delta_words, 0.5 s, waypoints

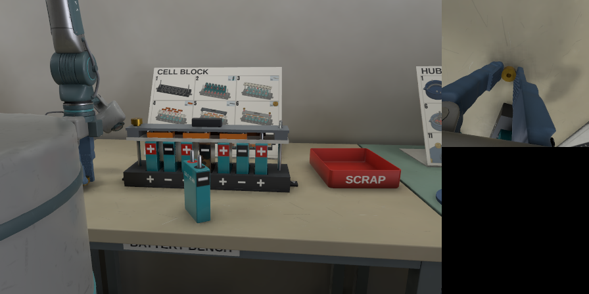R -319 257 739, -1 100 -1, 6 1 100, 24. Base. Camera 1079, 0 25 97, 100 1 0

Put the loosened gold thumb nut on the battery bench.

R right 1 down 8 tipaway 0 close 24 B500500500
